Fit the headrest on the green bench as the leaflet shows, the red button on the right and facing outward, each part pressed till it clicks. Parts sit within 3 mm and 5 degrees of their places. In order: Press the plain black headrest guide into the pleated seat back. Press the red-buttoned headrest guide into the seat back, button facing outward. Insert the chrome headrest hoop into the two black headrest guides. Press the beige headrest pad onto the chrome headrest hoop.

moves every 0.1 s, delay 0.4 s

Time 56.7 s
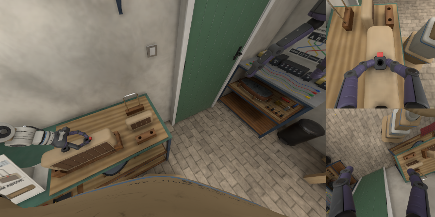C552 R569534305500600500400500503126t500426646i500574647e594471256 L391649311551582528547501412023t500519645i500479645e363560246 E502552

hold
hold
Lt500479491i500532485
Lt500493498i500512497
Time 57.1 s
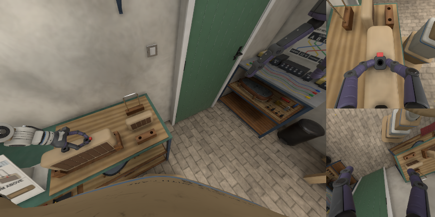C552 R569534305500600500400500503126t500426646i500574647e595471255 L391648310551582527547500412023t500519645i500479646e363559244 E502552

Lt500501500i500499500
Lt500503500i500497500
Lt500504500i500496500
Lt500510500i500492500
hold
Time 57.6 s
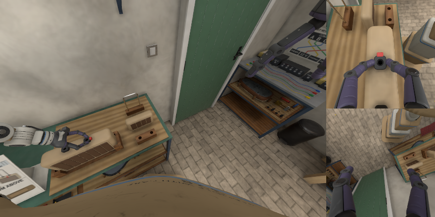C552 R569534305500600500400500503126t500426646i500574647e595471255 L391648310550582528547501412026t500520646i500478646e363559244 E502552

Lt500506500i500495500
hold
hold
L501497498
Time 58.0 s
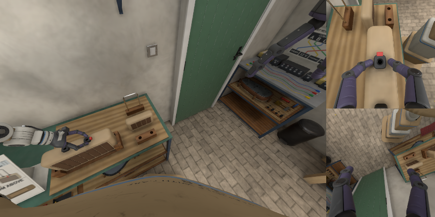C552 R569534305500600500400500503126t500426646i500574647e595471256 L391648310550582527547501412042t500529646i500471646e363559245 E502552

L501491498
L501484499
L500478499
L501476498
L501479498
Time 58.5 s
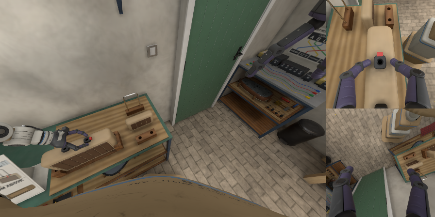C552 R569534305500600500400500503126t500426646i500574647e595471255 L391647310551582528547501412045t500531646i500469646e362558244 E502552

L501485498
L501491499
hold
hold
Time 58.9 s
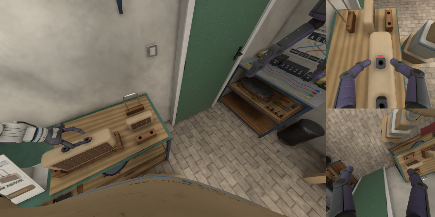C552 R569534305500600500400500503126t500426646i500574647e595471256 L391638310550582527547501412045t500531646i500469646e360550243 E502552

hold
B500500504
B499500510
B498500518
B498499525
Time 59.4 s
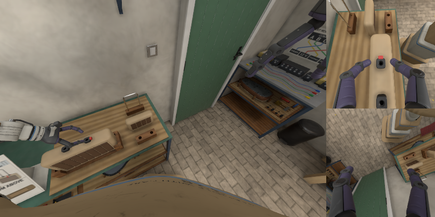C552 R569534305500600500400500503126t500426646i500574647e595471256 L391636310550582527547501412045t500531646i500469646e360548243 E502552

B497499532
B497499540
B496499546
B496499552
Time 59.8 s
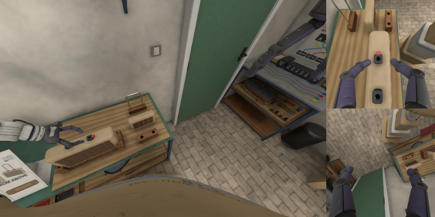C552 R569534305500600500400500503126t500426646i500574647e595471255 L391637310550582527547500412045t500531646i500469646e360548243 E502552

B495498559
B495498565
B494498570
B494498575
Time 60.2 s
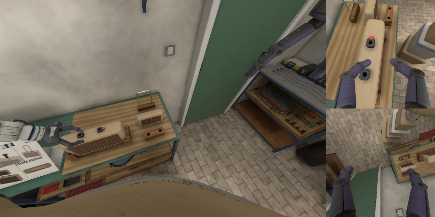C552 R569534305500600500400500503126t500426646i500574647e595471255 L391636310550582527547501412045t500531646i500469646e360548243 E502552

B494498576
B494497580
B493497582
B493498584
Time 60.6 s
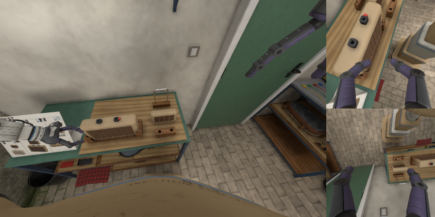C552 R569534305500600500400500503126t500426646i500574647e595471255 L391636310551582528547501412045t500531646i500469646e360548243 E502552

B493498585
B493497586
B493497584
B493497585
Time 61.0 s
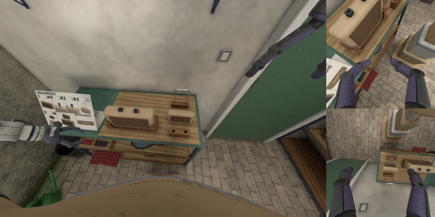C552 R569534305500600500400500503126t500426646i500574647e595471255 L391636310550582528547501412045t500531646i500469646e360548243 E502552

B494498581
B494498578
B494498575
B494498571
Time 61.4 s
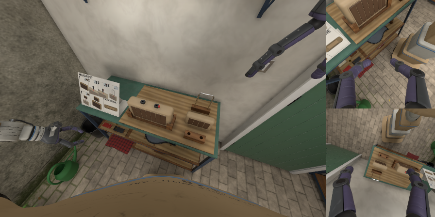C552 R570534305500600500400500503126t500426646i500574647e595471255 L391637310551582528547501412045t500531646i500469646e360548243 E502552

B495498567
B495498562
B495498557
B496498550
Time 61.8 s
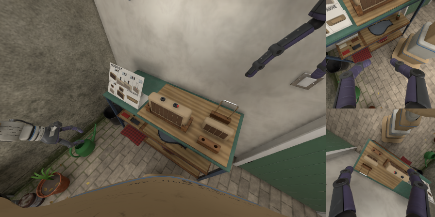C552 R569534305500600500400500503126t500426646i500574647e595471255 L391637310551582528547500412045t500531646i500469646e360548243 E502552

B497499544
B497499537
B497499531
B498499523
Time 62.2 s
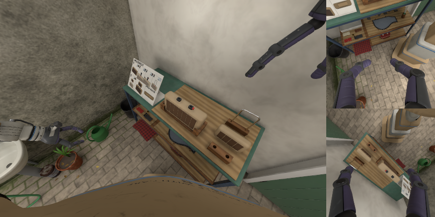C552 R569534305500600500400500503126t500426646i500574647e595471256 L391636310551582528547501412045t500531646i500469646e360548244 E502552

B499500516
B499500508
hold
hold
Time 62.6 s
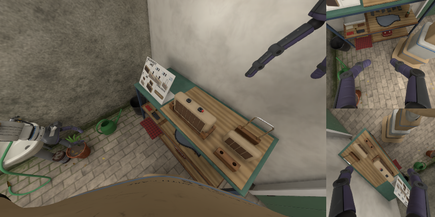C552 R569534305500600500400500503126t500426646i500574647e595471256 L391637310551582528547501412045t500531646i500469646e360548243 E502552

R502500499
R506507502501503502500e507503501
R512516507502506503500e517508502
R520527512503510505500e530516507
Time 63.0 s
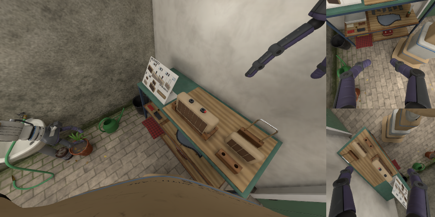C552 R569534305500600500400500503126t500426646i500574647e595471256 L391637310551582528547501412045t500531646i500469646e360548243 E502552

R525535517503513507500
R528540519504516508500
R527540519504517508500
R526540519504517508500
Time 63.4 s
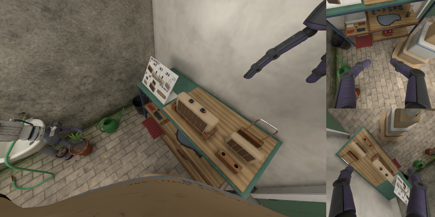C552 R574541308496600502401496511126t500426646i500574647e603474257 L391636310551582527547501412045t500531646i500469646e360548244 E502552

R526539518504517507500
R525537517504517506500e528536505
R524536517504518506500e526539506
R524535516504518506500
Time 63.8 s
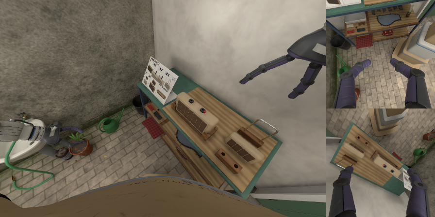C552 R584558317486599508407484534126t500426646i500574647e618488261 L390637310550582527547501412045t500531646i500469646e360548243 E502552

R522534515504518505500
R521531513503518504500e515532501
R520530513503518504500e514534501
R518528511503518504500
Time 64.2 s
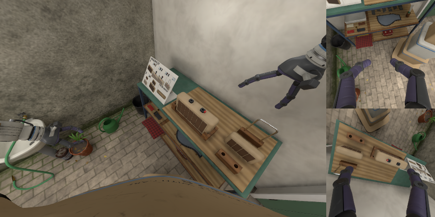C552 R594575325480596517421474555126t500426646i500574647e629503263 L390637310550582527547501412045t500531646i500469646e360548243 E502552

R517527511504519504500
R516525510504518504500
R516524509504518504500e507522496
R514522507504518504500
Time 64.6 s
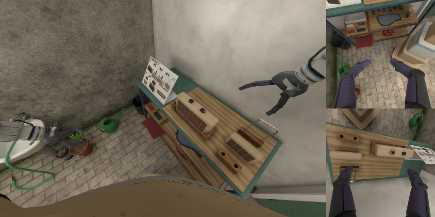C552 R602588331479594525440467573126t500426646i500574647e634515262 L390637310550582527547501412045t500531646i500469646e360548243 E502552

R513521507504518504500
R513520506504518503500
R512518505504518503500
R510517504504518503500
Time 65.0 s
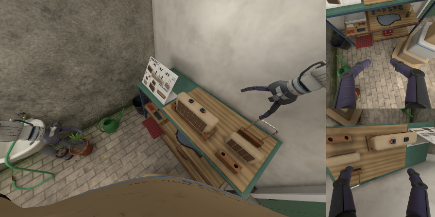C552 R608599336482592535464460584126t500426646i500574647e637524260 L390636310550582527547501412045t500531646i500469646e359548243 E502552

R509516504504517503500
R509515503505517503500
R509513502505518503500
R509512501505518504500
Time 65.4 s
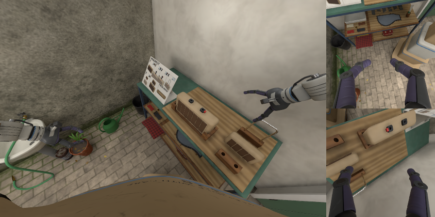C552 R613607339488589544490455589126t500426646i500574647e639529259 L390636310550582527547501412045t500531646i500469646e359548243 E502552

R508512500505518504500
R507511500506517503500
R507511499506517503500e500505501
R507510498506517504500e500504501
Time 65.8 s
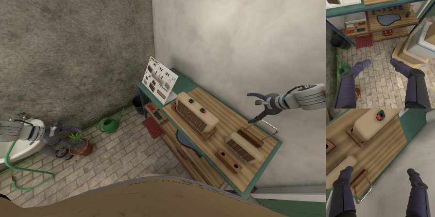C552 R617614341496586551515450585126t500426646i500574647e640533258 L390636310550582527547501412045t500531646i500469646e359548243 E502552

R506509498506517504500
R507508498506517504500
R506508497507517504500
R506507497507517504500
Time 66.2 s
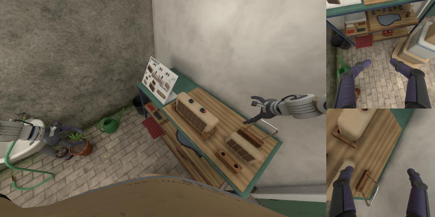C552 R620619342506581558539445574126t500426646i500574647e640535257 L390636310550582527547501412045t500531646i500469646e359548243 E502552

R506507496507516504500
R506506496508516504500
R506506496508516505500
R507505496508516505500e498512500
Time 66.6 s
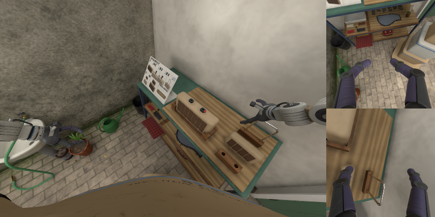C552 R623622341516576562559442556126t500426646i500574647e640538257 L390636310550582527547501412045t500531646i500469646e359547243 E502552

R507505495508516505500e499514498
R507506494508516505500
R507506494508515505500
R508505494508515506500e499510499
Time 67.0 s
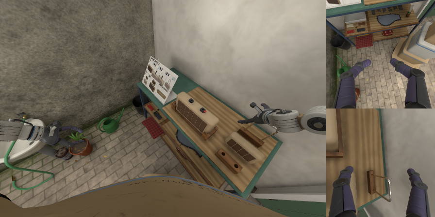C552 R626625340526571566574442533126t500426646i500574647e639542257 L390636310550582527547501412045t500531646i500469646e360548243 E502552

R508505493508516506500e500513496
R509505493508515506500e498514497
R509505494509515507500e499516493
R510504494509515507500e499520489
